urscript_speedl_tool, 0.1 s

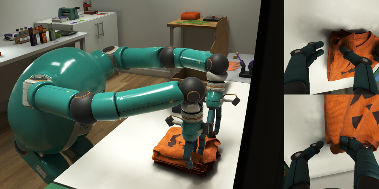R 137 556 848, 7 99 14, 45 -15 88, 40, tips 0 -29 146, 12 28 147, -12 28 147. L 222 556 1006, -7 98 -18, -38 -19 -91, 39, tips 0 29 146, 12 -28 147, -12 -28 147. Base. Camera 1408, -1 38 93, 100 3 0

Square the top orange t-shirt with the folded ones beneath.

speedl(in_tool([-0.002, -0.013, -0.024, 0.00, 0.00, 0.00]), a=5) # right
rq_move(173) # right
set_thumb([0.000, 0.000, 0.000]) # right
set_index([0.000, 0.000, 0.000]) # right
set_middle([0.000, 0.000, 0.000]) # right
speedl(in_tool([0.004, -0.009, -0.016, -0.04, -0.01, 0.00]), a=5) # left
rq_move(175) # left
set_thumb([0.000, 0.000, 0.000]) # left
set_index([0.000, 0.000, 0.000]) # left
set_middle([0.000, 0.000, 0.000]) # left
set_base([0.000, 0.000, 0.00])
